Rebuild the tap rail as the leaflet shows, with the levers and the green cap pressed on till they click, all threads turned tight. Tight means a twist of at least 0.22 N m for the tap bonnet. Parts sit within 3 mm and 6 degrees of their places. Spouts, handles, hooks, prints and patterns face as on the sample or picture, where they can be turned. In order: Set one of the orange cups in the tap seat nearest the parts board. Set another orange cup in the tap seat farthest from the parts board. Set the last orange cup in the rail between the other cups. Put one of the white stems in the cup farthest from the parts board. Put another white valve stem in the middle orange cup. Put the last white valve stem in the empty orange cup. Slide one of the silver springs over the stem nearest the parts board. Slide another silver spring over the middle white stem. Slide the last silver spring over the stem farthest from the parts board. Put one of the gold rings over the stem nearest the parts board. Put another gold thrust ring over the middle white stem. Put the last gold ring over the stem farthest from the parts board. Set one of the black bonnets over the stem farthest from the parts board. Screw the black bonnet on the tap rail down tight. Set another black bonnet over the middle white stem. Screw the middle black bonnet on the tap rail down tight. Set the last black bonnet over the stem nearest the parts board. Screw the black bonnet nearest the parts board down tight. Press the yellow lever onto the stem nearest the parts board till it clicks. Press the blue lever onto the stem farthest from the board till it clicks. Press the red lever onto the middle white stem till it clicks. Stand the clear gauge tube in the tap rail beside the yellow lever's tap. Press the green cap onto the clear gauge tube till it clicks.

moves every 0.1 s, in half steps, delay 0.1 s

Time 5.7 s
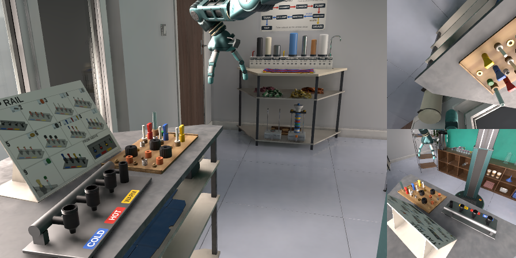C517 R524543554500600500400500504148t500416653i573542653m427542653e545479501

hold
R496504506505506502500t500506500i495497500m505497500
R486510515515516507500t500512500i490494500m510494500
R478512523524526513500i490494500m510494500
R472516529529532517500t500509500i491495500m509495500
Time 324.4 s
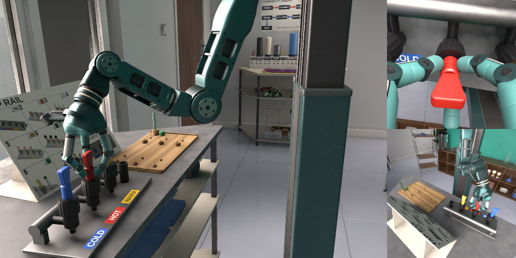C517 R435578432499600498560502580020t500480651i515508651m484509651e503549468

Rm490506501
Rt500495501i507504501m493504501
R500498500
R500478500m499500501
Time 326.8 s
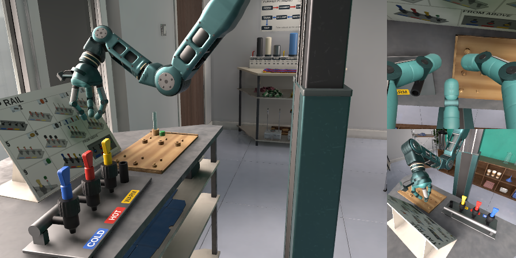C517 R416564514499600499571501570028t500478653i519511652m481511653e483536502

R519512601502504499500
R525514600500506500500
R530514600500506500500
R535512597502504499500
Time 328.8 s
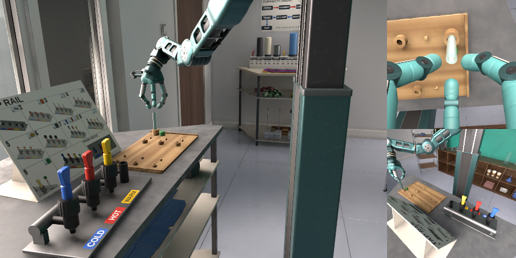C517 R456575589500600500581500559028t500478653i519511652m481511653e501520541

hold
R500512500
R498526501
R498540501
R500548500
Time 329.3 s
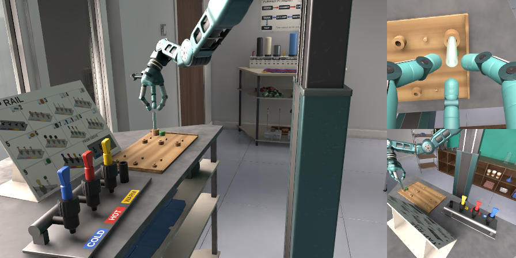C517 R456579590500600500581500559028t500478653i519511652m481511653e500519541

R502550499
R500546500
R500534500
R500522500
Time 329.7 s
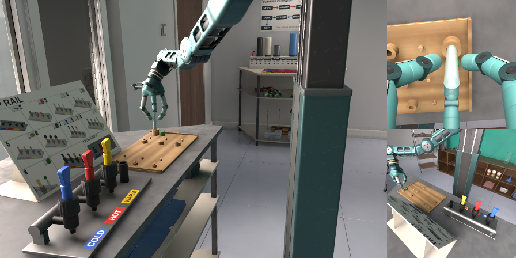C517 R456590590500600500581500559028t500478653i519511652m481511653e500517543

hold
hold
R500500500
Rt500503500i498499500m503498500
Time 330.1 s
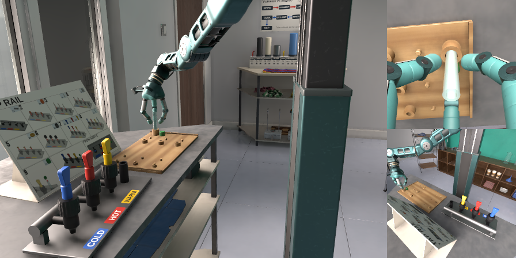C517 R457592590500600500581500559028t500478653i519511652m481511653e500517543

Rt500505500i496498500m505497500
Rt500505500
Rt500505500i496498500m505497500
Rt500505500i496498500m505497500
Rt500505500i496498500m505497500
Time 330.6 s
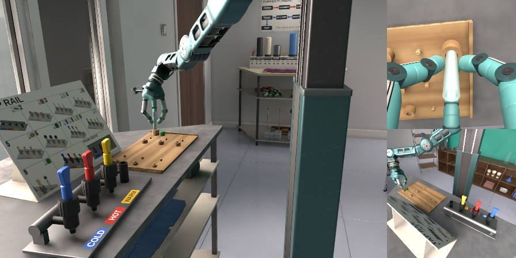C517 R456591590500600500581500559017t500484653i515509652m486508653e500517543

Rt500505500i496497500m505497500
Rt500504498i495497497m506497497
Rt500510494i487492492m514492491
Rt500516490i479488486m521488485
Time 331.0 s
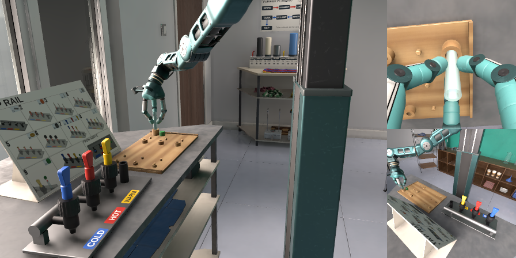C517 R456591590500600500581500559012t500486653i513508653m488507654e500517543

R500496500t500517490i479488486m521488485
R498478501t500516491
R498456496
R498436483
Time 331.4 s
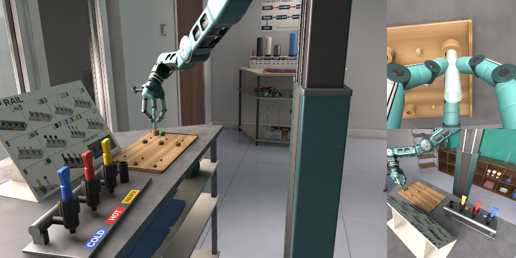C517 R456588590500600500581500559010t500487652i513507652m489506652e500519542

R497428463500498500500
R494446433
R492472407499498498500
R489488393
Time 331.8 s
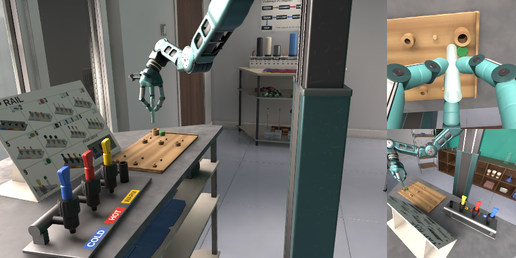C517 R455576579500600501580500560010t500487652i513507652m489506652e502531531

R489494393499498498500
R489494393
R489494393498498501500
R490494395
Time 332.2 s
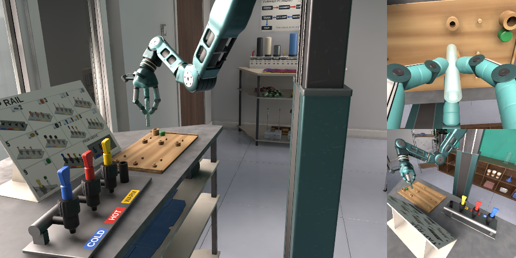C517 R453574556500600501579499561010t500487652i513507652m489506652e504542515

R490494395499498498500
R490494395499498498500
R490494395
R490494395498498501500
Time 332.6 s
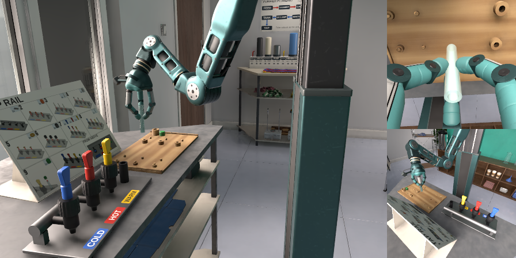C517 R451572532500600501579499562010t500487652i513507652m489506652e506548502

R490494395
R488494396498498501500
R487494394
R490494395500498500500
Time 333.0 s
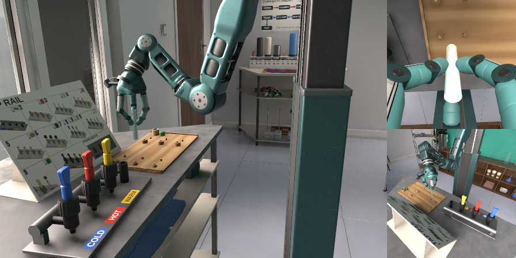C517 R448571509500600501578500563010t500487652i513507652m489506652e509551491

R490494395
R491494396498498501500
R490494404
R492496421497498499500
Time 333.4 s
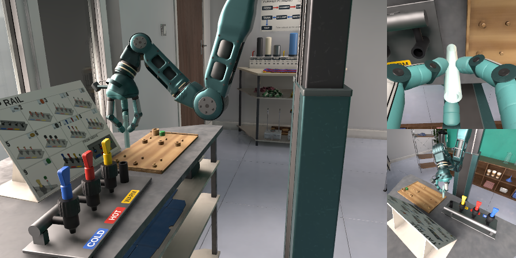C517 R446570486500600501577500564010t500487652i513507652m489506652e510552484

R494498442
R496498471
hold
hold
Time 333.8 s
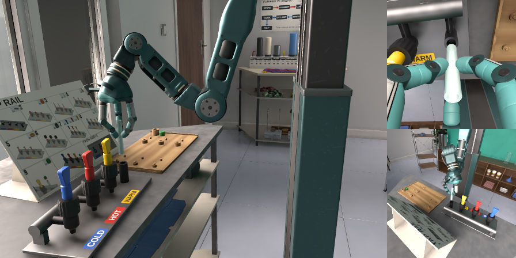C517 R445569475500600500576500565010t500487652i513507652m489506652e510552481

hold
R500500500
R502506499
R504516498503500501500
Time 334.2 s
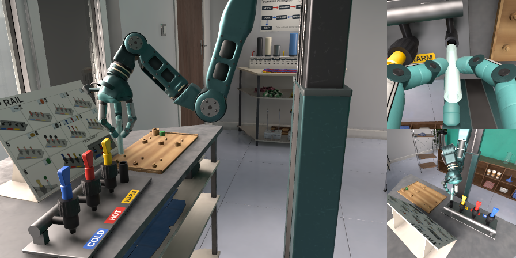C517 R445569475500600500576500565010t500487652i513507652m489506652e510552482

R504524498
R502526499503500501500
R502524499
R502518499
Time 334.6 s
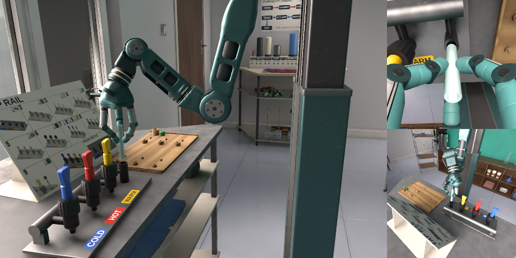C517 R445574475500600502576499565010t500487652i513507652m489506652e514553481

R500512500
R498510501
R500510500
hold
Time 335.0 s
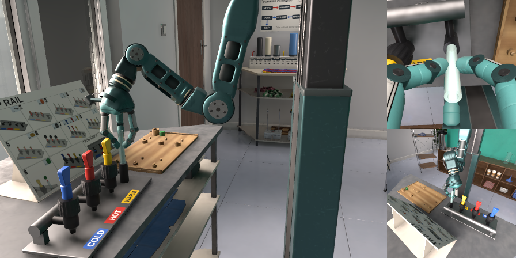C517 R445577475500600502576499565010t500487652i513507652m489506652e515553481

hold
hold
R500508500
R500512500
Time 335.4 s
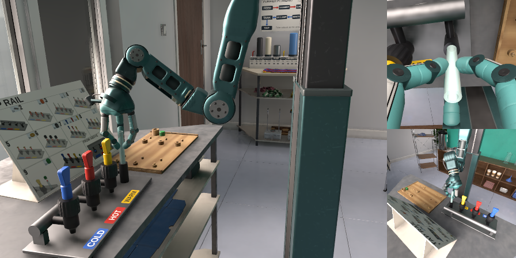C517 R445577475499600502576499565010t500487652i513507652m489506652e516553481

R501516502
R501518502
R500520500
R500520500
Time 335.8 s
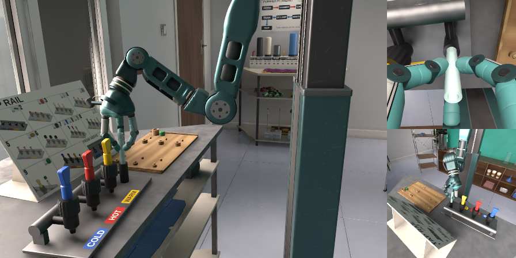C517 R445579475499600502576500565010t500487652i512507652m489506652e517554481

R500520500
R501520502
hold
hold
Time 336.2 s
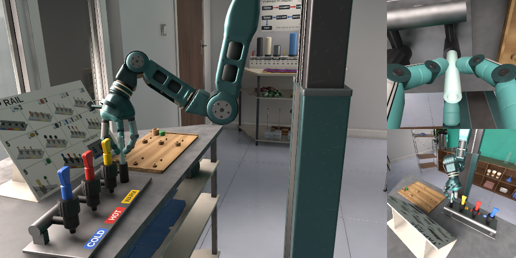C517 R445582475499600502576500565010t500487652i512507652m489506652e517554481

hold
R502506499
R502502499t500511495i485490491m516492491
R500502500t500504498i494497497m506497497
